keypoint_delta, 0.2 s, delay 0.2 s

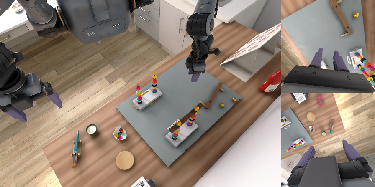R -318 462 251, 0 100 0, -91 0 -42, 94. L 213 723 555, 0 100 0, 11 0 -99, 37. Base. Camera 894, -5 84 54, 100 6 0

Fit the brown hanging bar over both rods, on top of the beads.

L549537490517499502484500493
